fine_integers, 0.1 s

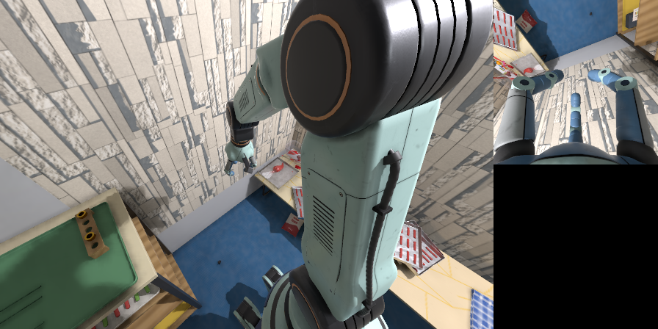R 385 -140 985, 17 -4 -98, 80 60 11, 44, tips 0 -30 147, 26 15 147, -26 15 147. Base. Camera 32 154 1485, 49 -48 -73, -69 -72 0
38541,-13966,98461,13383,26473,598,4375,0,-2984,14673,2603,1506,14652,-2573,1487,14667,0,0,0

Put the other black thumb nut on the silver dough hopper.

38612,-13893,96561,13381,26458,613,4442,0,-3048,14670,2608,1536,14696,-2634,1498,14672,15,10,0
